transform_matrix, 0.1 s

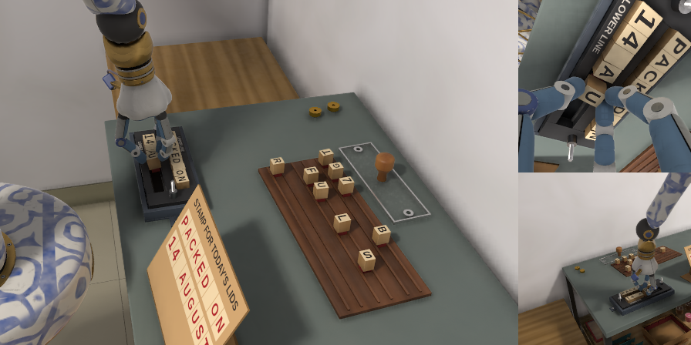R 359 279 857, 15 -2 -99, 99 4 15, 15, tips 0 -29 147, 8 5 147, -8 5 147. Base. Camera 270 -631 1499, 23 76 -61, 96 -27 3
matrix: -0.037 0.988 0.150 0.359 0.999 0.041 -0.024 0.279 -0.030 0.149 -0.988 0.857; gripper: 0.015; thumb: 0.000 -0.029 0.147; index: 0.008 0.005 0.147; middle: -0.008 0.005 0.147
base: 0.000 0.000 0.000

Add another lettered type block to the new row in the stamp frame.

matrix: -0.039 0.996 0.078 0.361 0.999 0.041 -0.019 0.280 -0.023 0.077 -0.997 0.853; gripper: 0.000; thumb: 0.000 -0.023 0.146; index: 0.004 0.000 0.145; middle: -0.006 0.002 0.146
